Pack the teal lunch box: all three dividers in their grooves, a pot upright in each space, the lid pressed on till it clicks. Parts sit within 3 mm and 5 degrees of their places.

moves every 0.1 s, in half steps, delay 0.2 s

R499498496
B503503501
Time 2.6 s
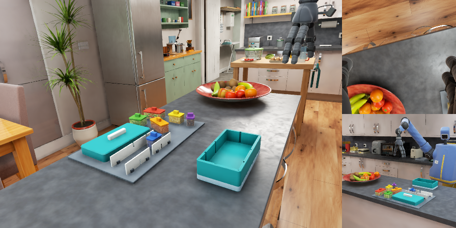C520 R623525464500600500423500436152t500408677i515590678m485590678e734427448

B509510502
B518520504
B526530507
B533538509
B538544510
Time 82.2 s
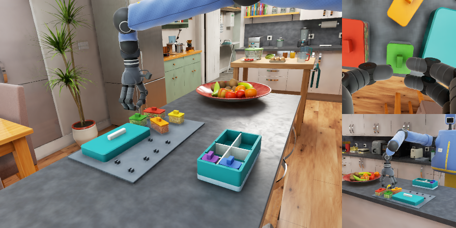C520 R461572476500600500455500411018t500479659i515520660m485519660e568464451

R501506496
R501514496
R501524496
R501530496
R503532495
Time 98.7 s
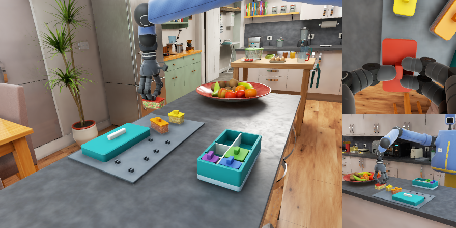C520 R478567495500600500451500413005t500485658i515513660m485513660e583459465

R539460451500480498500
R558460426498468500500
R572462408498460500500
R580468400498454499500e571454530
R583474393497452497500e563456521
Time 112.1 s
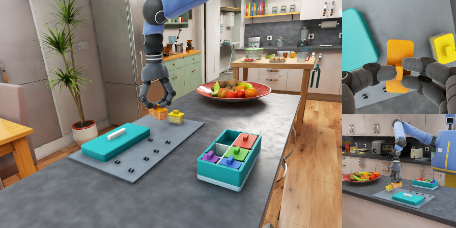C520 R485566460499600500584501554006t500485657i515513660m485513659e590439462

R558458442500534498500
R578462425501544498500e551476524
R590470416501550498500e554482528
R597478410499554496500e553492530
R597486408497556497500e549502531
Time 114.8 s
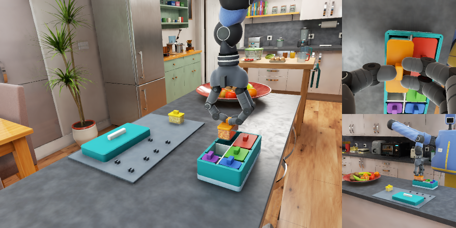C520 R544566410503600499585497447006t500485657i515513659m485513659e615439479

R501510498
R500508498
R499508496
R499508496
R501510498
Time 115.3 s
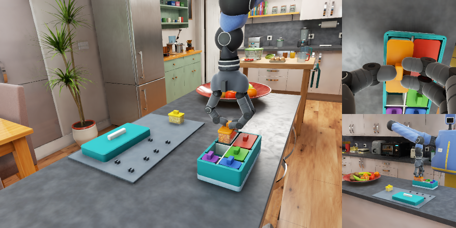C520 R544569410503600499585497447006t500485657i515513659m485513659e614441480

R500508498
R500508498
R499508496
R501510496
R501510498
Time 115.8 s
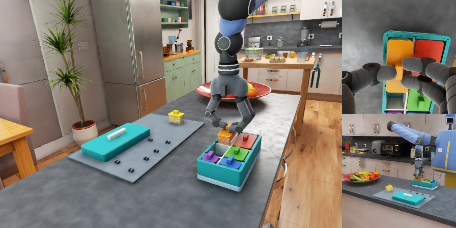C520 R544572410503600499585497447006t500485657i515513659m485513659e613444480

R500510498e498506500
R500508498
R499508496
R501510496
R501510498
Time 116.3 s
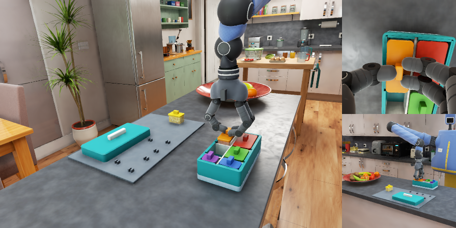C520 R544575410503600499585497447006t500485657i515513659m485513659e612445480

R500508498
R500504498
hold
hold
Rt500506497i500493497m500494497
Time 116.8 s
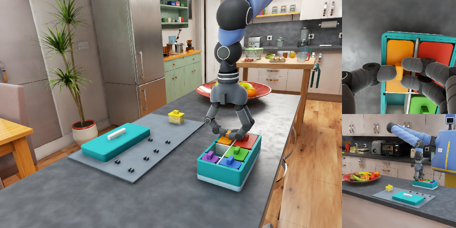C520 R544578410503600499585497447006t500485657i515513659m485513659e612447481

Rt500501500i500499500m500499500
Rt500498500i500501500m500501500
Rt500498500i500502500m500502500
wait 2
Ri500501500
Rm500502500
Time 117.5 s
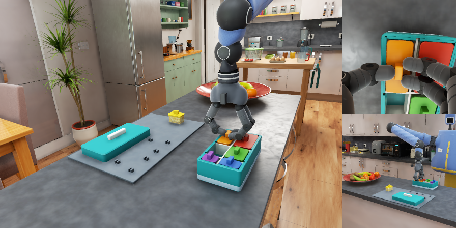C520 R544578410503600499585497447009t500483657i515515660m485514659e612447481

hold
Ri500501500
hold
R501494496t500497500i500505500m500505501
R501484496t500496500m500506501
R500468498500502500500i500506501m500506501
R498452500500504500500t500499500i500503501m500505501
R488448517500514500500t500500501i500500501m500500501
R474454544500530500500i500499500m500499500e528480505
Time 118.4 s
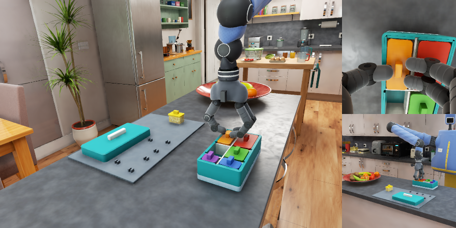C520 R544575410503600499584497447018t500479657i515519659m485520660e613445480

R458464572500548502500e529490509
R445472594502564501500
R438480606502572501500
R434486609502576501500
R434492609502576501500e497498497
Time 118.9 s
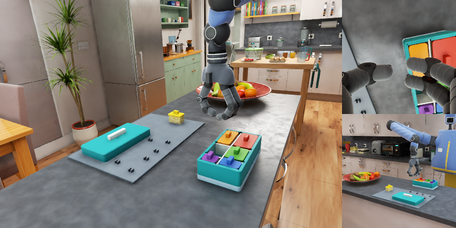C520 R535564425502600498563498422018t500479658i515520660m485520660e619441482

R435496611504576501500e486484487
R435498611504576501500e480504493
R434506609505576503500e473532500
R440516606504570501500e469542501
R447520594504562501500e465542498
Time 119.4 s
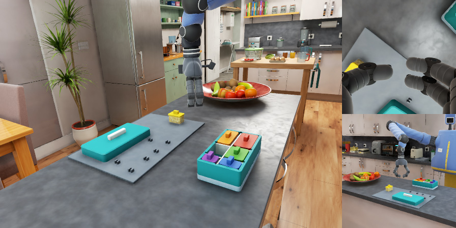C520 R518563454501600498499498400018t500479658i515520660m485520660e618442482

R457522575504552501500e467540498
R467524551505538503500e471536499
R479526532504524501500
R487522516502512501500
R495514503502504501500
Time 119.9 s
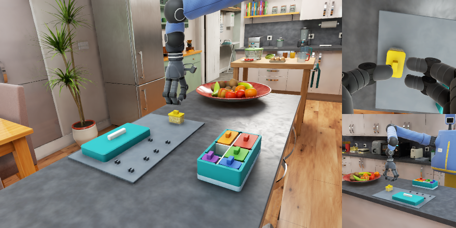C520 R505569476500600499449499414018t500479658i515520660m485520660e611452482

R498504499502502501500
hold
hold
hold
R500504498
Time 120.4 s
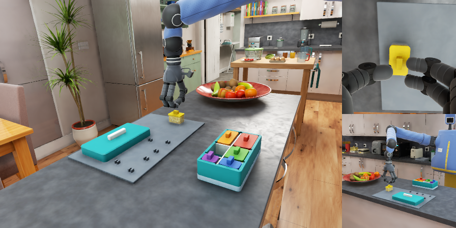C520 R503572479500600500443500418018t500479658i515520660m485520660e609454482

R500512498
R500522498
R499526496500498500500
R501526496
R501522496
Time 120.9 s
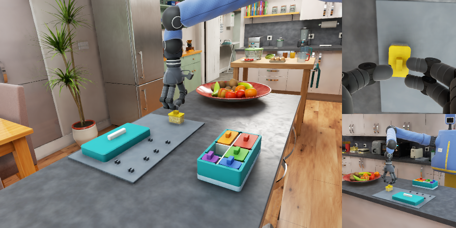C520 R503575479500600500444500417018t500479658i515520660m485520660e608456482

R501514498
R500508498
hold
hold
hold
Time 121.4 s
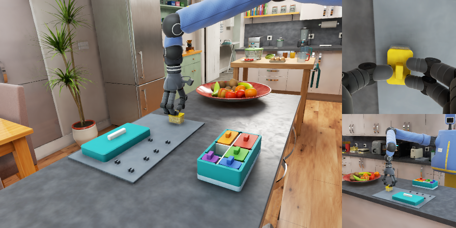C520 R503581479500600500444500417018t500479658i515520660m485520660e608460483

Rt500504500i500495500m500495500
hold
Rt500504500i500495500m500495500
Rt500503500i500495500m500495500
Rt500498500i500499500m500495500
Rt500501499i500498499m500498499
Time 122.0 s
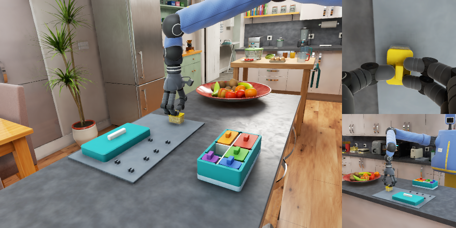C520 R503581479500600500444500417010t500483658i515515660m485516660e608460483

Rt500507495i500494496m500495496
Rt500514492i500490494m500492494
R501490496t500514492i500489494m500490494
R501480496t500513493i500488495m500489495
R499462496t500513493
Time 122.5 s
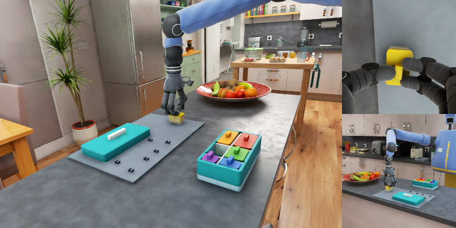C520 R503581479500600500444500417006t500484657i515513659m485513659e608460483

R500442498e500472492
R501436498e501464489
R501448496
R499468496
R499486496
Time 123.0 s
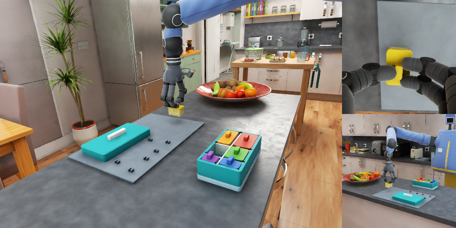C520 R503571479500600500444500417006t500485657i515513660m485513659e609453482

hold
hold
R500486494e495492495
R503474487500496500500e497472488
R510460467500484500500e502452483
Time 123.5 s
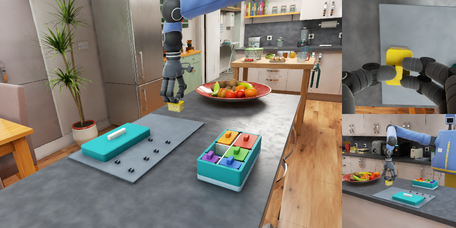C520 R503567479500600500444500417006t500485657i515513660m485513659e610451481

R520456439500470500500e509452485
R527454411500456500500e516454490
R535462390498446500500e516460490
R538470377498438499500e511462487
R538476371498434499500e504466484
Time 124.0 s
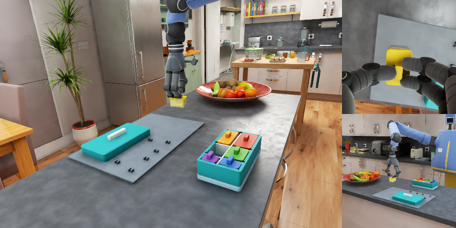C520 R507558468499600500462500408006t500485657i515513660m485513659e612439478

R538482369498432499500e496468483
R539488367497432497500e491470480
R539494367497432497500
R540500364497432497500e478498487
R541504368497434497500e472502486
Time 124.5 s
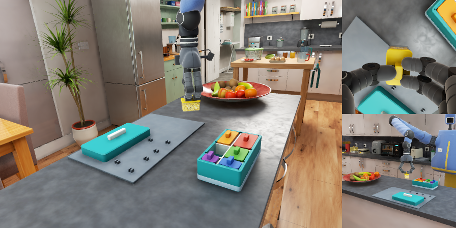C520 R517553436500600500519500402006t500485657i515513660m485513659e614429473

R540510371497434497500e464498478
R535516382497440497500e461496475
R530522398498448499500e458502473
R522528422498462499500e463510482
R515532445498474499500e468518489
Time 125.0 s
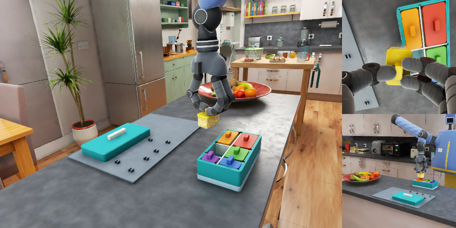C520 R528555403502600500571498430006t500485657i515513660m485513659e605426466

R507530471498486499500
R503522489
R501510496
hold
Rt500513493i500488493m500489494
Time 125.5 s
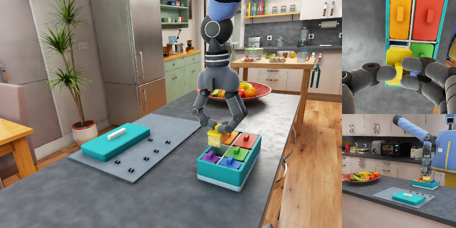C520 R532563391503600499584497446006t500485657i515513660m485513659e598429463

hold
R500498498
R500502498
R501508498
R501510498500498500500
R502510500
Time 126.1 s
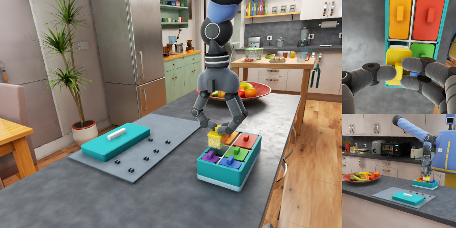C520 R532564391503600499584497446005t500485657i515513660m485513659e598429463

R500510500
R501510498
R501510498
R501510498
R499508496
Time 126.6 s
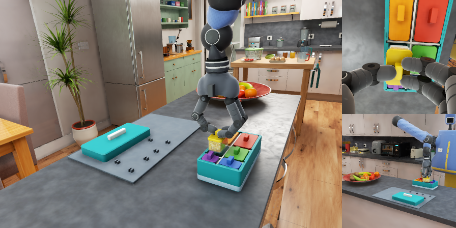C520 R532567392503600499585497447005t500485657i515513660m485513659e597432464

R499508496
R500510498
R500510498
R500510498
R501510496
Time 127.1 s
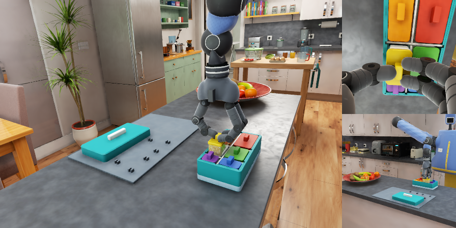C520 R532570392503600499585496447005t500485657i515513660m485513659e596434464

R501510496
R501508496
R500508498
R500508498e493506496
R500510498
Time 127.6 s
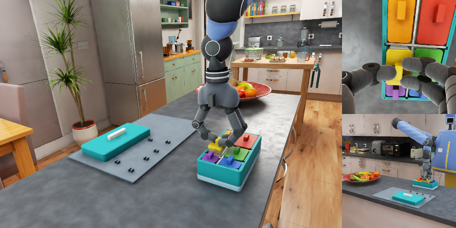C520 R532573391503600499585497447005t500485657i515513660m485513659e594436465

R499510496
R500510498
R500508498
R501508498
hold
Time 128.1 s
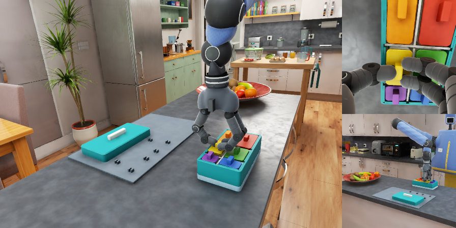C520 R532576392503600499585497447005t500485657i515513660m485513659e593438464

hold
R499500496
hold
Rt500509496i500491495m500492496
Rt500503499i500497499m500497499
Rt500499500i500501500m500501500
Rt500498500i500502500m500502500
Rt500498500i500502500m500502500
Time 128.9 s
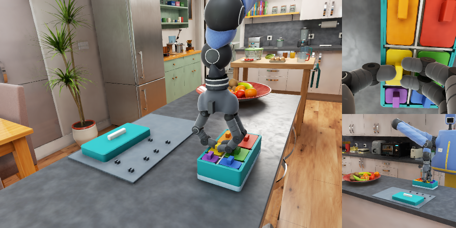C520 R532577392503600498585497447006t500484658i515513660m485513660e593439465

hold
hold
hold
R501488498t500495500i500506500m500507500
R501476498t500490501i500512500m500512500
R498458499t500492500m500513500
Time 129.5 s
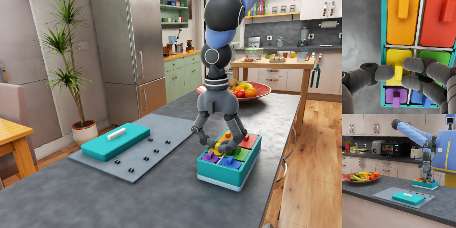C520 R532577392503600498585496447010t500482658i515515660m485514659e593439465

R488448503t500496500i500506500m500507500
R461448516i500501500m500501500e507468488
R434458531t500501501m500498501
R406468546502502500500
R392476554
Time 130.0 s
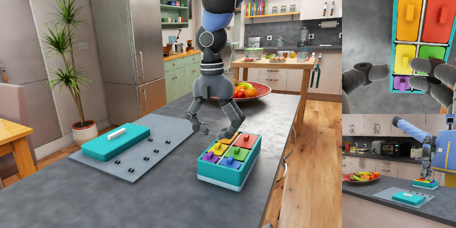C520 R527567394503600499585497447030t500473658i515526660m485526659e596433463

R383482560e464504472
R385488559503500503500e459506467
R383494560503502505500e452514465
R383498560e445522462
R381504560e437530456
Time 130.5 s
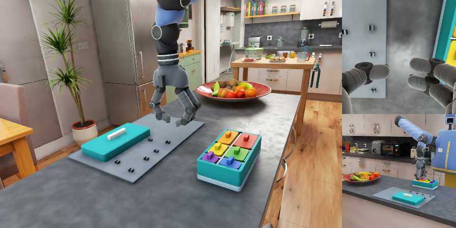C520 R498562409503600499584496446028t500474659i515525660m485525660e588432456

R381506560503500503500e434536450
R383514560503502505500e429544446
R387518559
R398522552
R412526543505500505500
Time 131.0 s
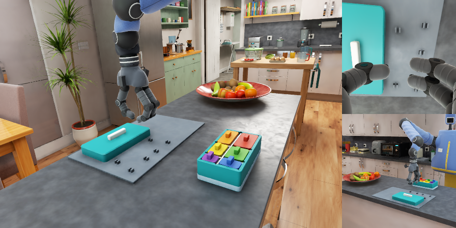C520 R467565425502600499583497445028t500474659i515525660m485525660e572439444

R432530533e446568458
R454534522e459572475
R476530512
R491522504
R498510500
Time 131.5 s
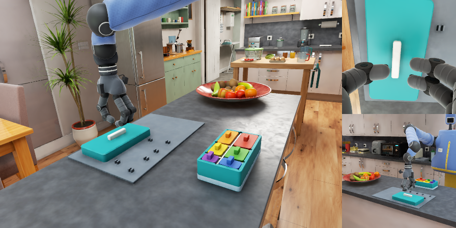C520 R448573434501600500583499444028t500474659i515525660m485525660e557454431

hold
R501498498
hold
hold
hold
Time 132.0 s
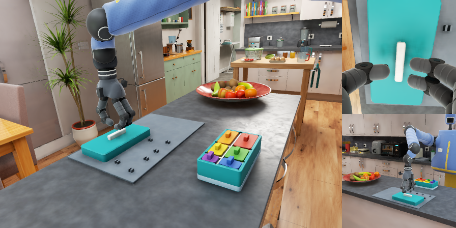C520 R448575435500600500583500445028t500474659i515525660m485525660e556457431

hold
R504498499
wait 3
R501504496
R503512495
R503522495498502500500
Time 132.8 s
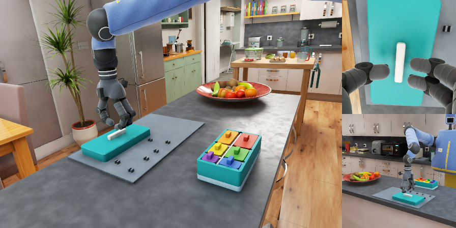C520 R448575435500600500583500445028t500474659i515525660m485525660e556457431

R501528498
R501530498
R501524496
R501514498
R503506497
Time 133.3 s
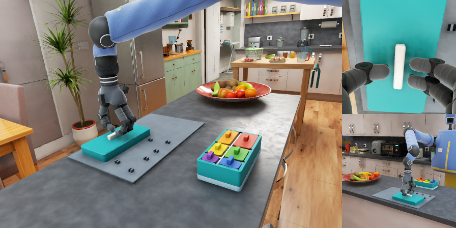C520 R448581435500600499583499444028t500474659i515525660m485525660e556461432

R502502500
R501500498
hold
hold
Rt500503500i500496501m500495500
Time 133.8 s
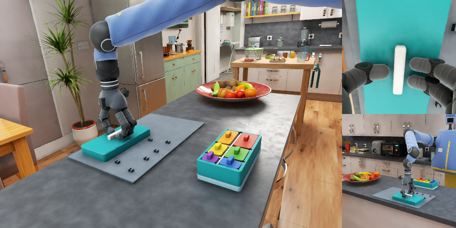C520 R448584434500600499583500444028t500474659i515525660m485525660e555463433

Rt500504500
Rt500504500i500495500m500495500
Rt500504500i500494500m500495500
Ri500494500m500495500
Rt500503500i500495500m500495500
Rt500504500i500494500m500499500
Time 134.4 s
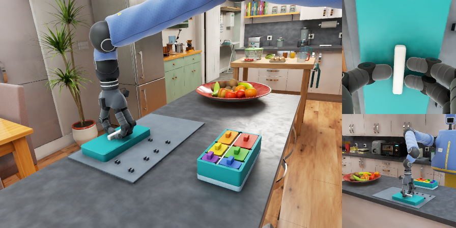C520 R448584434500600500583500444018t500479659i515520660m485519660e555463433

Rt500499499i500499499m500499499
Rt500505496i500495497m500495497
Rt500510493i500491494m500490494
R501496498t500515491i500488493m500487493
R501486498
R501476498i500488495
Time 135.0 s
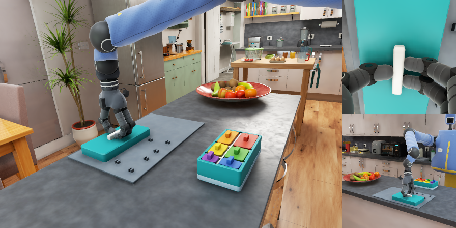C520 R448584434500600500583500444011t500481658i515515660m485515660e555463433

R501466498
R503464497
R501474498i500488494
hold
R501498498
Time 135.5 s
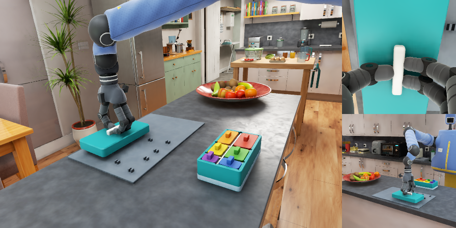C520 R448578434500600500583500444010t500482657i515514660m485515659e556460433

hold
R503494497
R505486497
R509474496
R526460487
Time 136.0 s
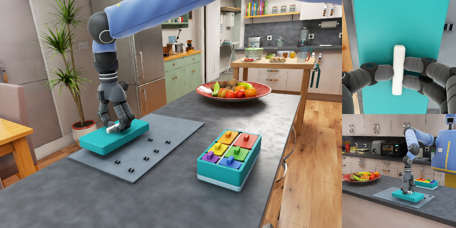C520 R448577434500600500583500444010t500482657i515514660m485515659e556459433

R548450478
R576446467
R600448456500498498500
R613456449497498497500e573448560
R618464444e572454556
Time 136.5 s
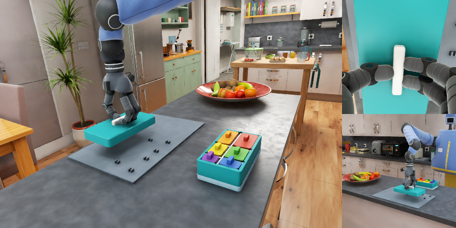C520 R457568430499600500583501444010t500482657i515514660m485515659e565449440

R620474443e569466553
R620476443e566472550
R621482441497498495500e563480546
R621486441e558484541
R621494441e555490540
